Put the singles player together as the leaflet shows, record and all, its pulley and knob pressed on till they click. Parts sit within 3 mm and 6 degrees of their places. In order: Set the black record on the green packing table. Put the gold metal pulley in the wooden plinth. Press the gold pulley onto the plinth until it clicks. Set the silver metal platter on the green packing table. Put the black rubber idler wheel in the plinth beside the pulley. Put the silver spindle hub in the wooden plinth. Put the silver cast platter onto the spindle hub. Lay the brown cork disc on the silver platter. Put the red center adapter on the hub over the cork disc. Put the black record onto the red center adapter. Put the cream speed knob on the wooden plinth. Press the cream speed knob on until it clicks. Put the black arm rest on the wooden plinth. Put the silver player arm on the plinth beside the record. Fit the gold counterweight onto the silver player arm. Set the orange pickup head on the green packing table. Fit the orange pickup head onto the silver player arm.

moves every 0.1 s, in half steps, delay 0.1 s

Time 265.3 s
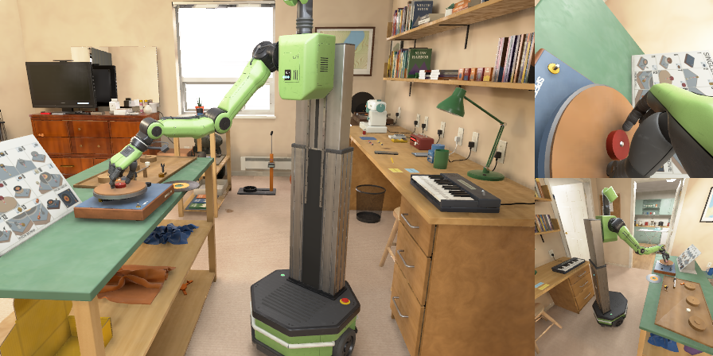C515 R371591564465591521450501413030t515516624i515579625m507543572r490540565e450543626

R506472496i500499500
R506462496i500498500
R508458496
R506462498
R504470500i500499500
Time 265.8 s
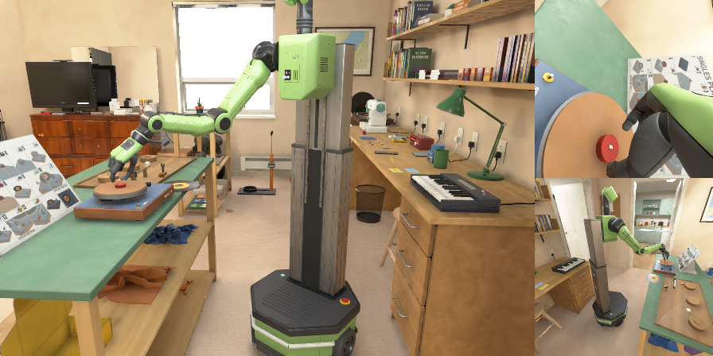C515 R372583563465591521451501413030t515516624i515578625m506543574r490540566e451544626

R501482510502498502500
R495492522506498504500t501504500i500496500
R492500542512494507500t501512500i500488500
R489502561517492511500t500512500
R490506583523488515500t500502500i500497500
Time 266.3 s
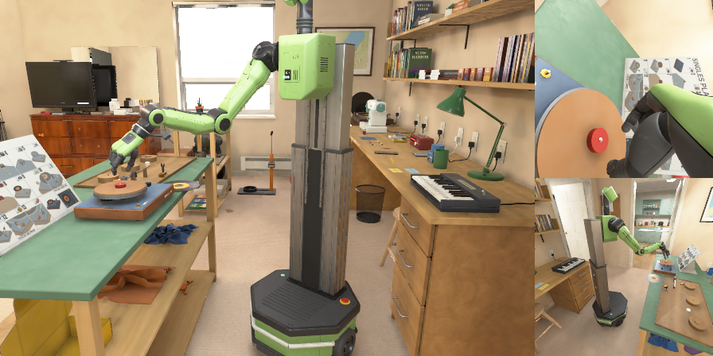C515 R372579567462589524452503412024t515520624i515574625m506543574r490540566e450545629

R491506597529484517500t500507498i500493498m500500498r500500498
R495508604535480518500t500499500i500499500m501500500r500500501
R498512608537478518500t500504499i500495499r500500499
R502516608539476520500t501506499i501494499m500500498r500500498
R505516608541472520500t500501501i500499501m500500501r500500501
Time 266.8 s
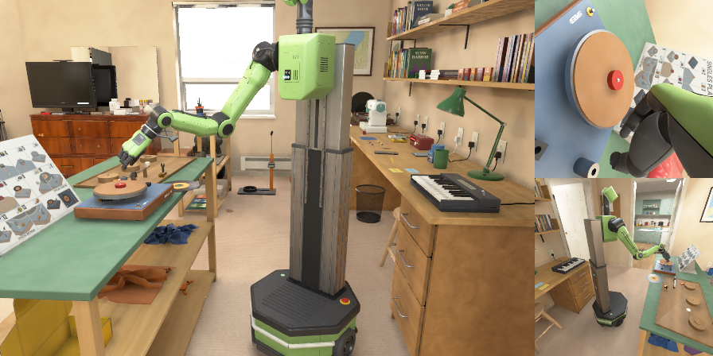C515 R369581592444574538464521409012t515528624i515565625m507543573r490540566e452551648

R511514604543468520500t500500501i500500501r500500501
R515512597545466518500t499496501i499504501r500500502
R518508587543466516500t499499500i499501500
R522506579543466516500
R526502569541464514500
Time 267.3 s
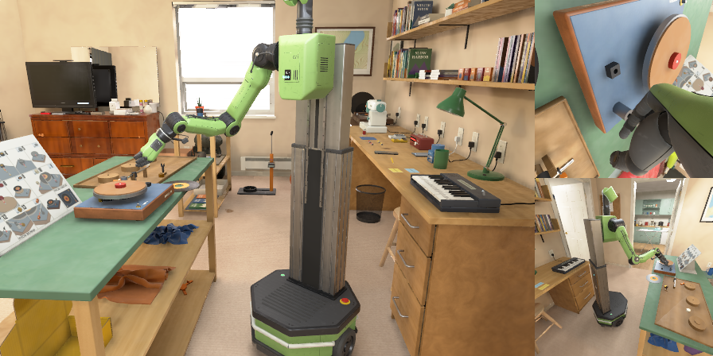C515 R371583618422546542484550415011t515528624i515565625m507543574r490540566e457553673

R529500563541462512500
R533498554541460512500
R534498546541460510500
R538496538539460510500
R544494532538458508500
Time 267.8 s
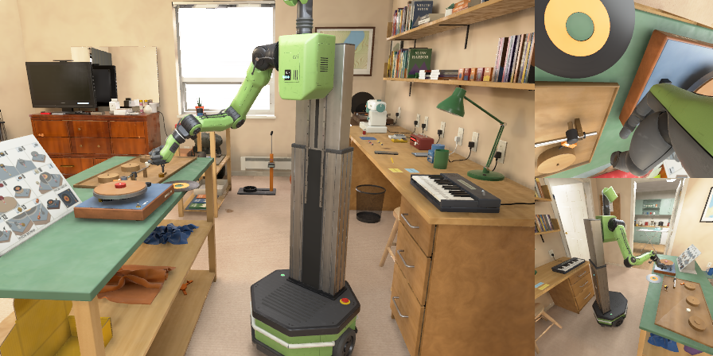C515 R379582633406523524503577436010t515529624i515565625m507543574r490540566e461546695

R547496526536456508500
R551496521536456506500
R555498515534456506500
R559498511534454504500
R562500507532454504500
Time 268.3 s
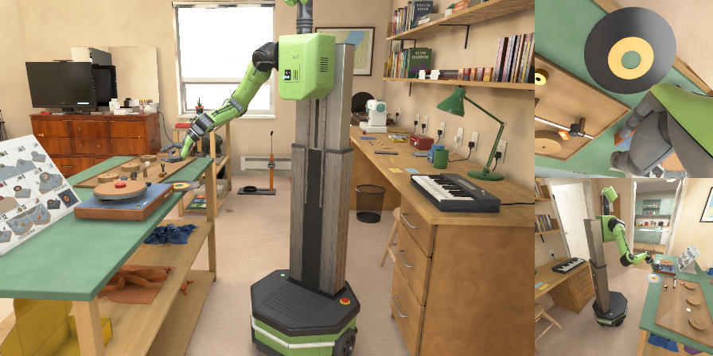C515 R391581638401514491516594469010t515529624i515565625m507543574r490540566e463535711

R564500505530454502500
R562500503526458501500
R556500501522462501500
R548500500516468499500
R540500500512476499500
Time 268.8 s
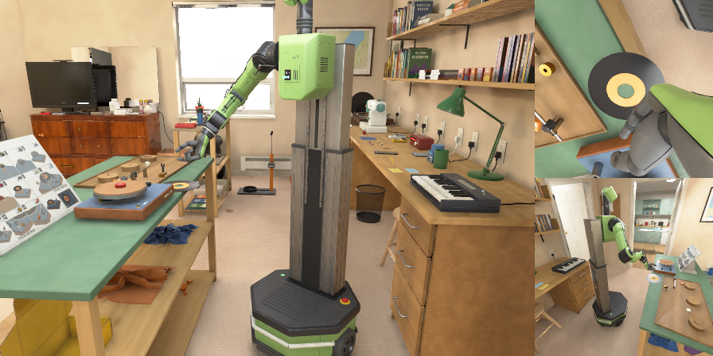C515 R407581638412518457520598502010t515529624i515565625m507543574r490540566e463523720

R530500500510482499500
R520500499506488500500
R510500499502494500500
hold
hold
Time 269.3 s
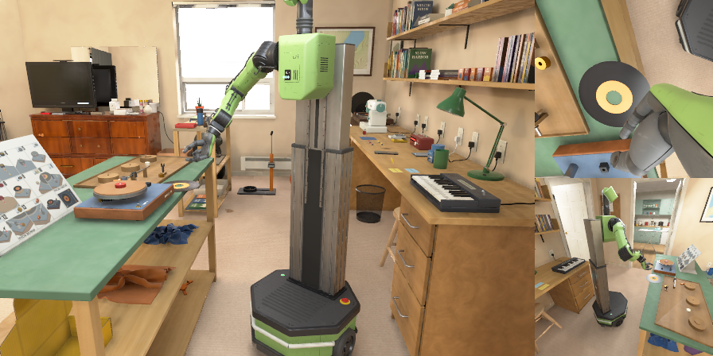C515 R415581637419522446519597512010t515529624i515565625m507543574r490540566e462519723

R500500500500500500500 B499500500
B490500499
B476500498
B463500494
B458501491
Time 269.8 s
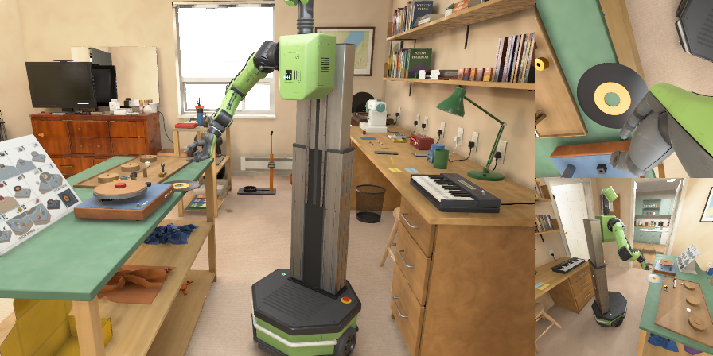C515 R417582639419523445519597512010t515529624i515565625m507543574r490540566e464519725

B464501492
B479501495
hold
hold
hold
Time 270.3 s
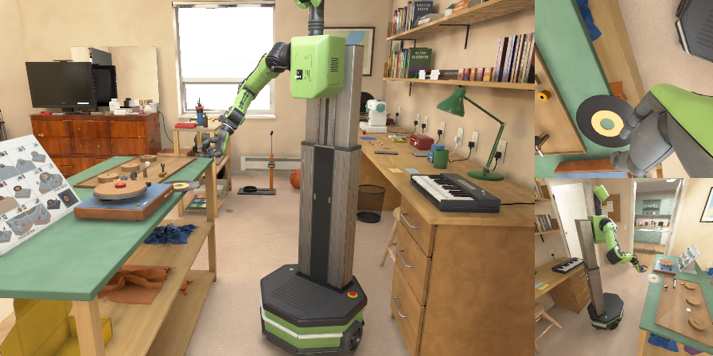C515 R427581654418522447519598511010t515529624i515565625m507543574r490540566e475519738

hold
hold
hold
hold
hold
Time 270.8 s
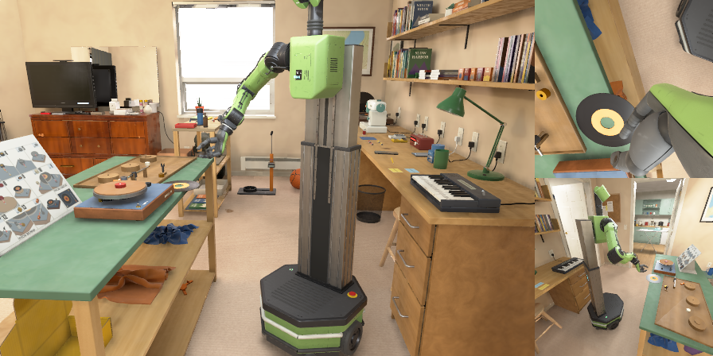C515 R426581653418522447519597511010t515529624i515565625m507543574r490540566e475519738

hold
hold
R496516504 B500500500
R490536507
R489558511500498502500
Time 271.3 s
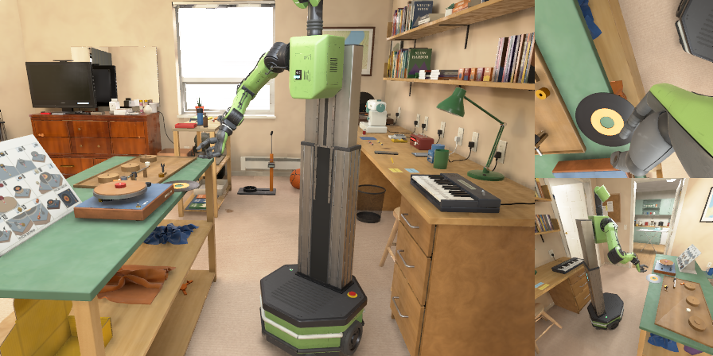C515 R426582653418522447519597512010t515529624i515565625m507543574r490540566e476520737

R491572512
R497580512500496502500
R504576508500496502500
R510566503500496500500
R512552501500496500500
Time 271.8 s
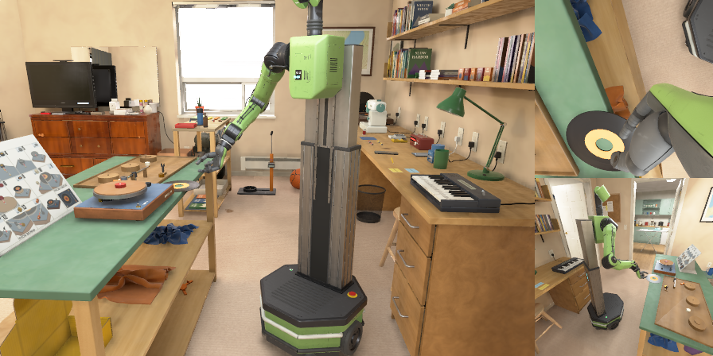C515 R424600655419521445517598512010t515529624i515565625m507543574r490540566e491535733

R512538501
R510524501
R506512500
hold
hold
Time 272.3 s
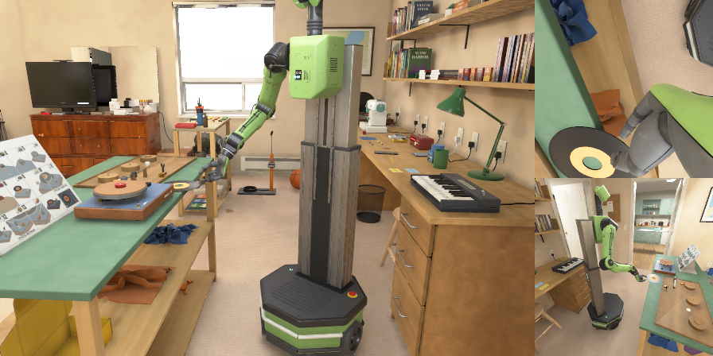C515 R426609655420521443517598512010t515529624i515565625m507543574r490540566e498541730

hold
R496508496500502500500
R492518490500504500500
R489522487500506500500
R489522487500506500500
R489516487500504500500
